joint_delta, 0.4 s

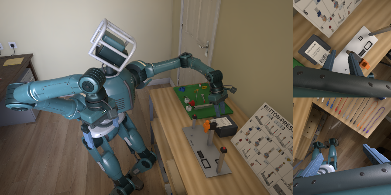R joints 2 132 25 98 -43 105 -156, 328 -351 436, 0 0 -100, 0 -100 0, 110. L joints 104 48 -97 88 -88 76 24, 577 251 226, 33 -10 -94, -27 -96 1, 35. Torso joints 347. Base. Camera 748 -670 916, -49 67 -56, 82 57 -4

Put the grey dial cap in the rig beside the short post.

R500501501498501501499500 L515601456518494533558500 T499 B500500500
